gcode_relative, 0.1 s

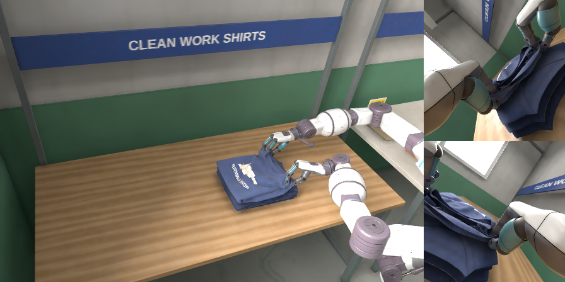R 825 -471 89, 57 20 -79, 76 24 61, 0, tips 21 41 153, 28 62 155, 6 58 152. L 747 -263 99, 59 20 -79, -81 14 -57, 0, tips 20 -41 152, 30 -61 154, 6 -61 154. Base. Camera 1222 920 1262, -6 -78 -62, -100 2 8

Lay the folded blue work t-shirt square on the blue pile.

T1 G91 G1 X0.0 Y0.0 Z0.0 A0.0 B0.0 C0.0 S18.4
T1 M100 (thumb) -0.7 -7.0 1.8
T1 M100 (index) 0.0 6.6 0.7
T1 M100 (middle) 0.2 5.5 0.3
T2 G91 G1 X0.0 Y0.0 Z0.0 A0.0 B0.0 C0.0 S19.2
T2 M100 (thumb) -0.5 7.1 1.5
T2 M100 (index) 0.1 -7.9 0.7
T2 M100 (middle) 0.3 -5.9 0.9
